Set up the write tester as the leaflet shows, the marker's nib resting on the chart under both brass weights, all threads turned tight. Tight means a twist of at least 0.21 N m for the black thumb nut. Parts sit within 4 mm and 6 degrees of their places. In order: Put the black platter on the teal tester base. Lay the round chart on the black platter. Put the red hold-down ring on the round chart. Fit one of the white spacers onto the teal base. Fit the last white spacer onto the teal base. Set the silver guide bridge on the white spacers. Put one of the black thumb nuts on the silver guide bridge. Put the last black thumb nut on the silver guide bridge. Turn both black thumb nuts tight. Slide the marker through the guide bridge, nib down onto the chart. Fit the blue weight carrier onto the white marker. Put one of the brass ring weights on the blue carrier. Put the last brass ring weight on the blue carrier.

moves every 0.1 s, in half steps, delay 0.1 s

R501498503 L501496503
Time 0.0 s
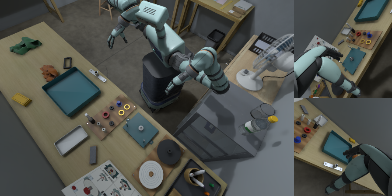C562 R466639413500600500414500449081t513490603i518589604m503590605e453614489 L545645344500600500586500550081t513510603i518411604m503410605e615655357

R503492503 L503492503
R504480506e514476508 L504480506e507480505
R506466507499500502500e521454516 L506468507499500502500e515462511
R508454508e523442517 L508456508e519450512
R506450507497500501500e524440515 L506450507e512444507
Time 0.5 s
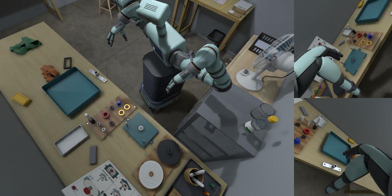C562 R467633413499600500414499449081t513490603i518589604m503590605e456609492 L546640344499600500586501550081t513510603i518411604m503410605e617651358

R501444503e527440514 L501444503e506440502
R497452501e521448507 L499450502e506446502
R497460501e517452505 L499456502497500501500e507452503
R499460502e515454505 L498458504e507454503
R502458505e515454505 L500456504e507452503
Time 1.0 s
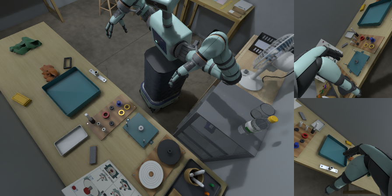C562 R467620413499600499414499449081t513490603i518589604m503590605e463592495 L546627344499600499586501550081t513510603i518411604m503410605e620635360

R502456505e515454505 L501456503500500500500e506450502
R501460503e514456502 L501458503e506452502
R497462501e514456502 L501458503e506454502
R497460503e514456502 L499458502e504454502
R498458504e514456502 L498458504e504452502
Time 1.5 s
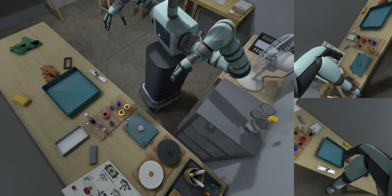C562 R467609413499600499414499449081t513490603i518589604m503590605e468579497 L546616344499600499586501550081t513510603i518411604m503410605e622622360

R499458502500500500500e515456500 L498458504500500500500e504452502
R499458502e515456500 L499456502e504452502
R499460502e515456500 L499456502e502452501
R498460504e513458501 L499458502e502454501
R497462503e513458501 L498462504e502456501
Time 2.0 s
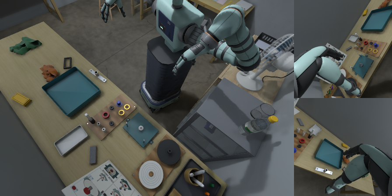C562 R467598413499600500414499449081t513490603i518589604m503590605e472567498 L546605344499600500586501550081t513510603i518411604m503410605e623609361

R497470501501500498500e511460500 L497470503501500498500e504460502
R499482502e508472497 L497480501e502472501
R499494502e503488497 Le499492497
hold
hold
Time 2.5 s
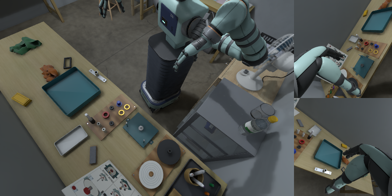C562 R466594413500600500414500449081t513490603i518589604m503590605e475558499 L545600344500600500586500550081t513510603i518411604m503410605e623601361

hold
hold
R502494505 L502494505
B505503505
B513510514
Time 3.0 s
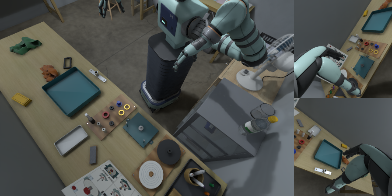C562 R466594413500600500414500449081t513490603i518589604m503590605e475558499 L545600344500600500586500550081t513510603i518411604m503410605e623601361

B523517523
B531523531
B538529539
B544533545
B548536549
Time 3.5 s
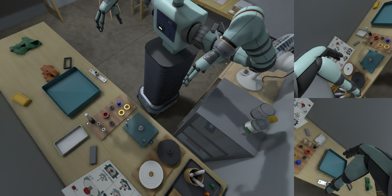C562 R467594384500600500420500440081t513490603i518589604m503590605e467558474 L553600324500600500580500560081t513510603i518411604m503410605e628601351

B551539552
B551540552
B550539551
B548537549
B543533544
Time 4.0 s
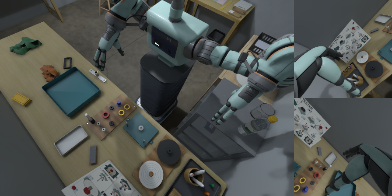C562 R476594333500600500433500425081t513490603i518589604m503590605e459558423 L573600291500600500567500574081t513510603i518411604m503410605e640601334

B537528538
B530522531
B521515522
B512509512
hold
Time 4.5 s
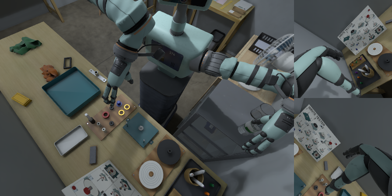C562 R487594304500600501443500418081t513490603i518589604m503590605e458558389 L588601274500600500557500582081t513510603i518411604m503410605e651601324

hold
hold
hold
hold
hold
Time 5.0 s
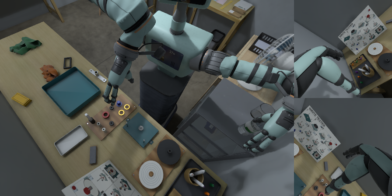C562 R487594305500600500443500418081t513490603i518589604m503590605e459558386 L588600275500600500557500582081t513510603i518411604m503410605e651601323

hold
hold
hold
hold
hold
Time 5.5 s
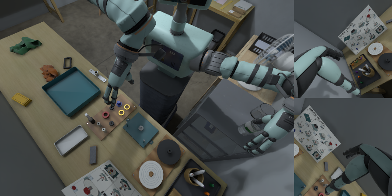C562 R487594304500600500443500418081t513490603i518589604m503590605e459558386 L588600275500600500557500582081t513510603i518411604m503410605e651601323

R504502502500500496500
R510510502501498487500
R518516503503498477500e486512496
R526522505504498467500e484512497
R535526509504500456500e475520498
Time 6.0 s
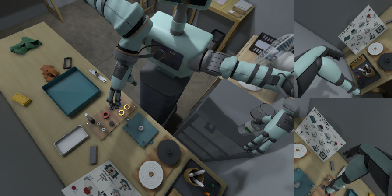C562 R491597304513599502444509417081t513490603i518589604m503590605e457560385 L588600275500600500557500582081t513510603i518411604m503410605e651601323

R545526511505502443500e467528496
R552520511507506433500e460534496
R557508514510510422500e455538498
R559494515515516411500e452544501
R555476515519522401500e448552504
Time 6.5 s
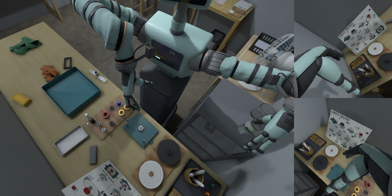C562 R507602306568573505457546422081t513490603i518589604m503590605e447567385 L588600275500600500557500582081t513510603i518411604m503410605e651601323

R541456511526530394500e448554508
R520438504534536386500e447560512
R492428492541542380500e445566517
R460426483551548378500e447566523
R424434474560550376500e449570528
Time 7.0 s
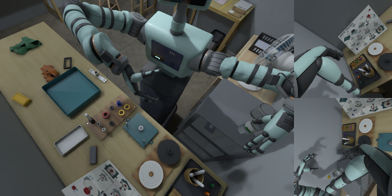C562 R513585305596480482509587451081t513490603i518589604m503590605e434581388 L588600275500600500557500582081t513510603i518411604m503410605e651601323

R393456465567552374500e452574531
R368488462574552375500e456572536
R353522467577552377500e463564541
R349562476580552380500
R357598493584550386500
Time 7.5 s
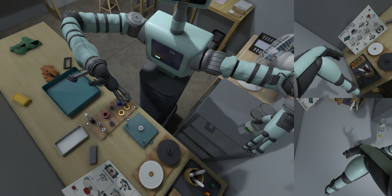C562 R477580293512446417584551480081t513490603i518589604m503590605e421598399 L588600275500600500557500582081t513510603i518411604m503410605e652601323

R374624515584548391500e475554552
R397640536584546397500e480552552
R422650555583542405500e484544552
R447644573580540415500e489534550
R471636588576538424500e493530547
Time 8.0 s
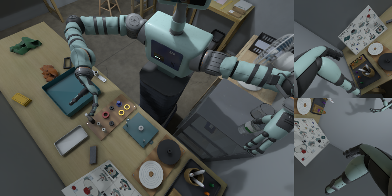C562 R447621301460539417586485452081t513490603i518589604m503590605e415613413 L588600275500600500557500582081t513510603i518411604m503410605e651601323

R491618596572534433500e495522546
R505602600569528442500e497520542
R513580595563524451500e497516536
R518564589555520458500e500512526
R519548578547516468500e500508526
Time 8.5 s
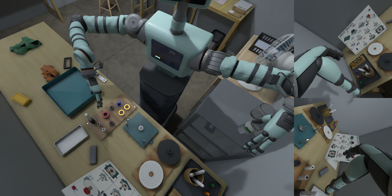C562 R447651328483594471557486419081t513490603i518589604m503590605e414619426 L588600275500600500557500582081t513510603i518411604m503410605e652601323

R517534566539512475500e500506520
R515520550529508482500e500504515
R511512535519506486500e501504507
R505504519509502493500e501502503
hold
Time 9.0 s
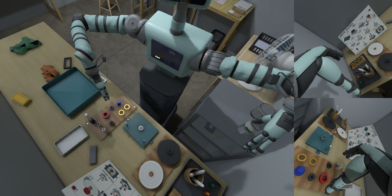C562 R451659343500600499548499412081t513490603i518589604m503590605e414621432 L588600275500600500557500582081t513510603i518411604m503410605e651601323

hold
R502496501500500500500
hold
hold
L499500502
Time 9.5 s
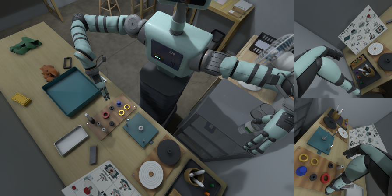C562 R452659344500600500548500412081t513490603i518589604m503590605e414621431 L588600275500600500557500582081t513510603i518411604m503410605e651601323

R499498502 L494506498
L490514493502500501500
L487524490e497508492
L482530486502502501500e495514487
L479538484502502501500e495514487
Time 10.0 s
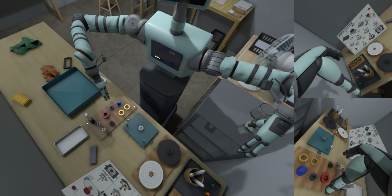C562 R451659344500600500548500412081t513490603i518589604m503590605e414621431 L585605272500600501557499582081t513510603i518411604m503410605e651602322

L472546484502504501500e492514483
L467552481502504501500e491516481
L464556482501506503500e490514483
L459562484501508503500e492516483
L456566485501508503500e487514479
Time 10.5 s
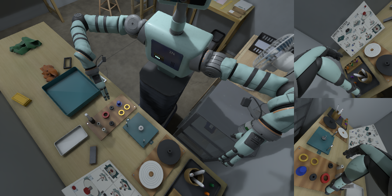C562 R452659344500600500548500412081t513490603i518589604m503590605e414621431 L576620267499600504561498579081t513510603i518411604m503410605e649606318

L453568488499510502500e484516476
L450570494499514502500e483516475
L449572497499514502500e483516475
L451570503497516501500e482510477
L450566509497518501500e480508476
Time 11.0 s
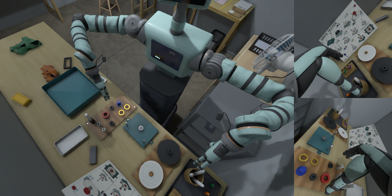C562 R451659344500600500548500412081t513490603i518589604m503590605e414621431 L563640264499600504570498572081t513510603i518411604m503410605e645609312

L455564513497518501500e478510475
L458560517497518501500e481506479
L463554519497518501500e480502480
L468548523497518501500e483500484
L473542523497516501500e484496487
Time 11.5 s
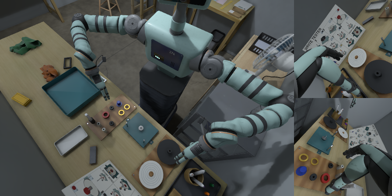C562 R451659344500600500548500412081t513490603i518589604m503590605e414621432 L551657268500600502581499559081t513510603i518411604m503410605e640611306

L478538521497514501500e484496487
L483530519498514499500e486496487
L488522519500512500500e491500490
L492520518499508502500e494504493
L496514514500506500500e493498495
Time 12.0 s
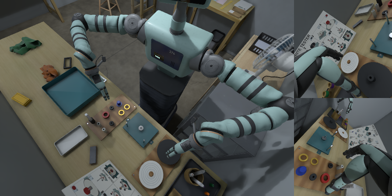C562 R451659344500600500548500412081t513490603i518589604m503590605e414620432 L545666272500600500588500548081t513510603i518411604m503410605e636609303

L497506507500504500500
hold
hold
L503498503
hold
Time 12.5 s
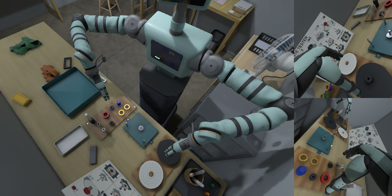C562 R451659343500600500548500412081t513490603i518589604m503590605e414621432 L545668273500600500589500546081t513510603i518411604m503410605e636609302

Lt500498501i500502501m500502500
L501508503t500493501i500507501m500508500
L499522502t500489501i500511501m500512500
L500548500500502500500t500487500i500512500m500512500
L502574501500504500500t500488500i500511500m500512500
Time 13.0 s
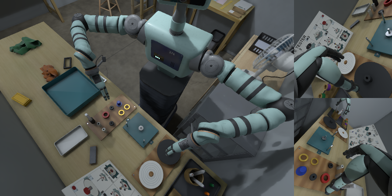C562 R451659344500600500548500412081t513490603i518589604m503590605e414621432 L545672274500600500589500546070t513502605i518420606m503420605e635610302

L503586503500504500500i500506500m500507500
L503586503500504500500t500491500i500506500m500504500
L501564503t500497500i500501500
L501540503t500496500i500502500m500501500
L501518503t501486498i500509499m500506499
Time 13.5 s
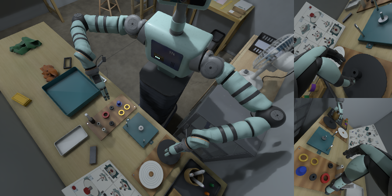C562 R452659343500600500548500412081t513490603i518589604m503590605e414621432 L545693274500600501590500543049t513490604i518429605m504428605e633622300

Lt500499500i500503500m500504500
Lt500503500m500502500
Li500497500
hold
Lt500501500i500499500
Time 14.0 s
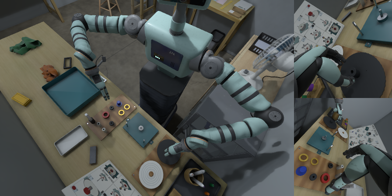C562 R451659344500600500548500412081t513490603i518589604m503590605e414621432 L545695274500600500590500543045t513489604i518432605m504432605e633624300

L501496503
L500494504
hold
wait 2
L501504503t500495500i500505500m500505500
L501514503t500489500i500511500m500510500
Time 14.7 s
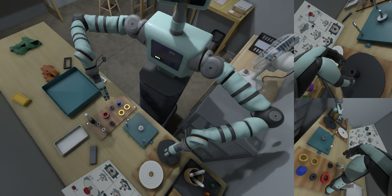C562 R451659344500600500548500412081t513490603i518589604m503590605e414621432 L545694274500600500590500543045t513489604i518432605m504432605e633624300

L501528503t500488500i500512500m500512500
L501538503t500489500i500512500m500512500
L498532504t500491500i500505500m500505500
L501520503t500497500i500505500m500505500
L501508503498502499500t500498499i500503499m500501499
